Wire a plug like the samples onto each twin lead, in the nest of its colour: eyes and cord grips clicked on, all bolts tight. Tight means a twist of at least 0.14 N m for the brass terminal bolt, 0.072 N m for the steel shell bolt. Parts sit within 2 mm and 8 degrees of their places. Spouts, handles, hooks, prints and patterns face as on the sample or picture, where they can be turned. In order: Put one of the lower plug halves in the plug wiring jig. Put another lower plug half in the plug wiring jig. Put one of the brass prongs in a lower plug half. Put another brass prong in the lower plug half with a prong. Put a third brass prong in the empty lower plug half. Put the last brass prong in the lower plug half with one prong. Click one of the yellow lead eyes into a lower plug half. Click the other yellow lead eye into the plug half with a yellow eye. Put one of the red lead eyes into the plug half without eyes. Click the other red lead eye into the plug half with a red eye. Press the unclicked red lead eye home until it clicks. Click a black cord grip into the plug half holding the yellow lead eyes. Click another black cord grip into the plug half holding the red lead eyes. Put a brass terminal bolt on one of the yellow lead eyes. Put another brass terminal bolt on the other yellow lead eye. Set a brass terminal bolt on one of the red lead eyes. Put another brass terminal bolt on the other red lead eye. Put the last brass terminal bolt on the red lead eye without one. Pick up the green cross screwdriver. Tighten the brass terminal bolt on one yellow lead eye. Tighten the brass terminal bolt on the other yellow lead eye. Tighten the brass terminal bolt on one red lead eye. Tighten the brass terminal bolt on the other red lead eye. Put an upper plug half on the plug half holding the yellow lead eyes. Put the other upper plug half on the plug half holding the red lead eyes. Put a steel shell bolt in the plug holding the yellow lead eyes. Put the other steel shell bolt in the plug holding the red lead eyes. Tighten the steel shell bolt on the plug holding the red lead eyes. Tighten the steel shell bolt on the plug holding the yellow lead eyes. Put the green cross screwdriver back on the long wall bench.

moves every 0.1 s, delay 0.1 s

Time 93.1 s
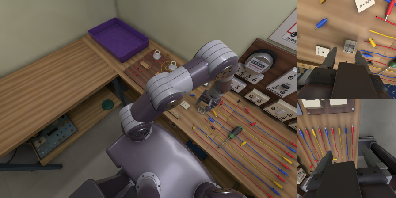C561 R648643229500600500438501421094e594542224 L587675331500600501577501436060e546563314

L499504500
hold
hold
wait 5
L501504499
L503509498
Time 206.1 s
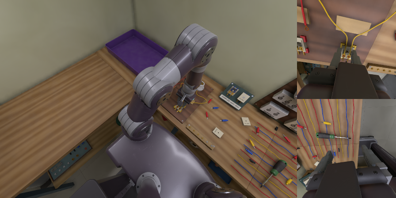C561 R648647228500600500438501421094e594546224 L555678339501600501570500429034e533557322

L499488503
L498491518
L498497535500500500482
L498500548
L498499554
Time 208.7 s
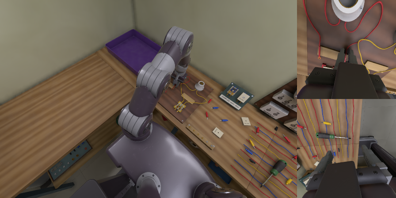C561 R648647229500600501438501421094e594546224 L551683380501600501581500442015e527571345

hold
L499502500500500500485
hold
hold
hold
hold
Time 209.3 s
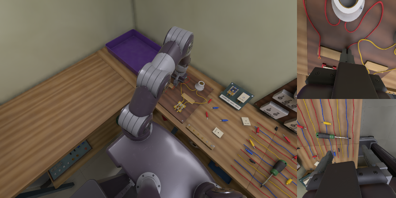C561 R648647229500600501438501421094e594546224 L551683380500600500581500442004e527571345

hold
L499496500
L497490499
L487487493500504500500
L476488487500507500500
L469493483500509500500
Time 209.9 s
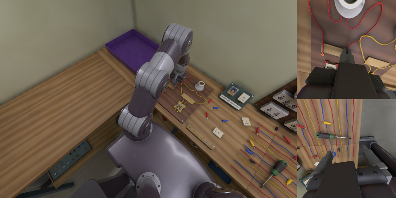C561 R648647228500600500438500421094e594546223 L547679377500600501579500439004e525568343

L468497482500510500500
R499499500 L472499486499508501500
L479501489499506501500
L487503492500504500500
L493502497500502500500
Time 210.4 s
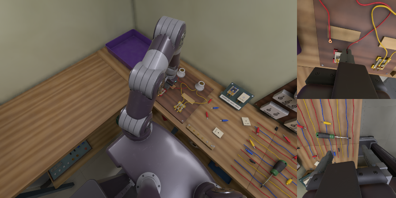C561 R648646228500600500438501421094e594546224 L534679370501600500569500428004e518561341

L496501498
hold
hold
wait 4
L500500499
hold
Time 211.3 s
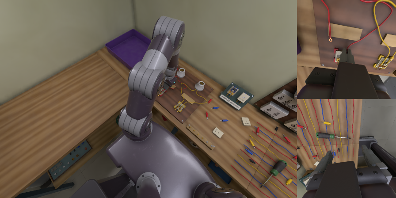C561 R648646228500600500438501421094e594546224 L532679370500600500568500427004e517561341

hold
hold
L499499500
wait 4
L500501502
L500503504
L499503503501500500500
L499503501
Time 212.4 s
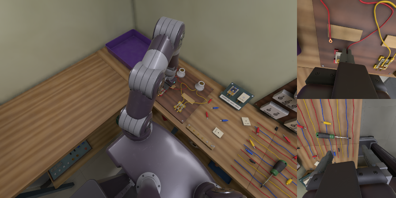C561 R648646228500600500438501421094e594546224 L533680371500600500568500427004e517562342

L499503499
L500502499
hold
L499500500
hold
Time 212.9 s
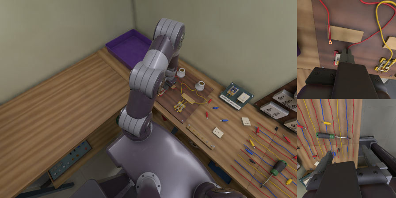C561 R648646228500600500438501421094e594546224 L533682371500600501568501427004e518563342

hold
hold
L499499499500500500510
L499500499500500500506
hold
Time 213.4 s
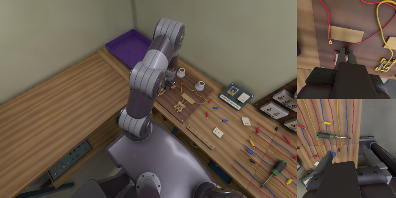C561 R648646228500600500438501421094e594546224 L533682371500600501568501427010e517563342

hold
hold
hold
hold
hold
L500493500
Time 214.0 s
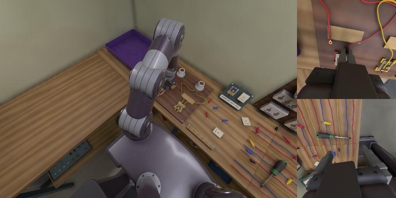C561 R648646228500600500438501421094e594546224 L533682371500600501568501427009e517563342

L500487499500498500500
L498486497499490500500
L497488495499481500529
L497492493499473500500
L497496493499467500500
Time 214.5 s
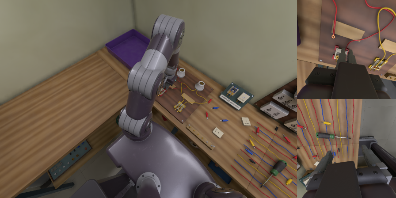C561 R648646228500600500438501421094e594546224 L532677369500600500582500443026e516560340

L497498492498465501500
L497499492498465501500
L497499492499466501500
L496500492499466501500
L497500492498470501500
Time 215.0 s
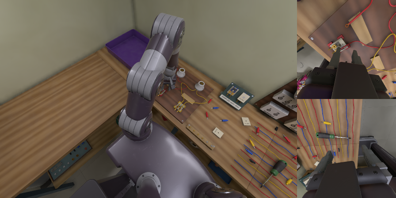C561 R648647228500600500438501421094e594546224 L531676365500600497600500505038e515558338

L497501493499474501500
L497502495499479501500
L498503497499484501500
L499503498500490500500
L499504498500495500500
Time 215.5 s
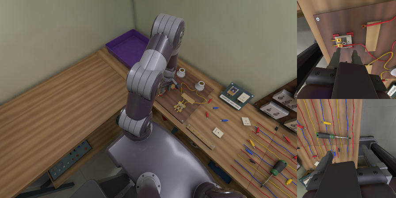C561 R648646228500600500438501421094e594546224 L530677363500600495589503545038e515558338

hold
hold
hold
L498502501
L497505502
L498505501
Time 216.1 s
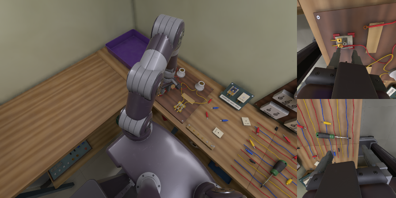C561 R648647228500600500438501421094e594546224 L529679363500600495588503548038e516559339

L499504500500499500500
L499502500
L498501501
L497500501
L497499501
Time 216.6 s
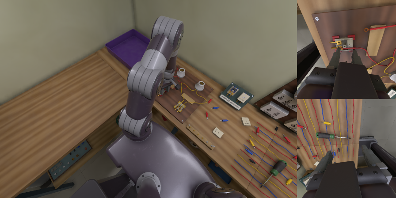C561 R648647228500600500438501421094e594546224 L529681363500600495587503548038e516561341

L498499501
L499500501501500499500
L500501500501500498500
L499502499501500498500
L499504499501500498500
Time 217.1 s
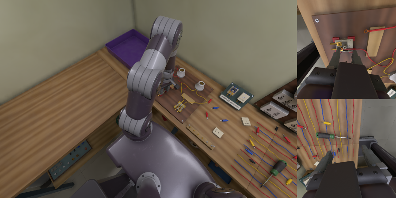C561 R648647228500600500438501421094e594546224 L528681364501600496588501548038e515561341

L499506499501500498500
L499508499
L499510499500500499500
L499512499
L499513498499500498500
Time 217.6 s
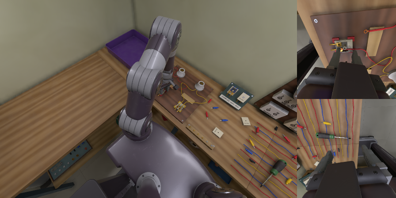C561 R648647229500600501438501421094e594546225 L528682365504600498588498548038e514561342

L499514498
hold
hold
hold
hold
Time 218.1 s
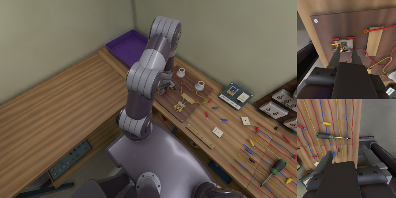C561 R648647229500600501438501421094e594546225 L528682365504600499588497548038e514561343

L500509498498500499500
L500504498497500500500
L500500499498500500500
L500497498
L501492498
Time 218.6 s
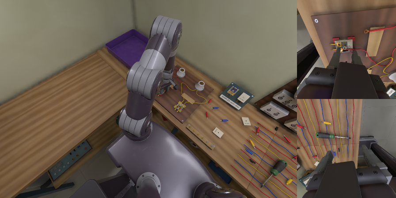C561 R648646228500600500438501421094e594546224 L528681364502600497588500548038e515561341

L502488498500502499496
L501491499500510499500
L499496501501520500500
L498498503502528500500
L498499504502532499500
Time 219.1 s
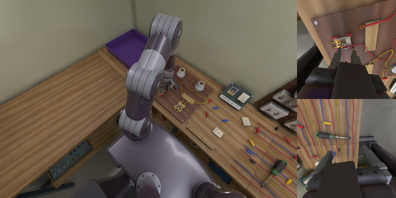C561 R648646228500600500438501421094e594546224 L529678364502600497594499534034e514558339

L498499504501534500500
L498499504501534500500
L498500504502533500500
L497500504502532500500
L498500504501529500500
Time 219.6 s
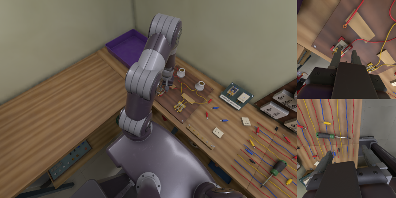C561 R648646228500600500438501421094e594546224 L528677366501600499596498471034e514558339

L498500503501524500500
L498499502501520500500
L499499501501515501500
L499499501501510501500
L499500500500506500500
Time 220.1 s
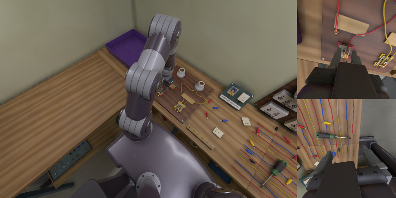C561 R648646228500600500438501421094e594546224 L528677368500600501574500433034e513559339

L499500500
hold
L499499499500500500500
hold
hold
hold
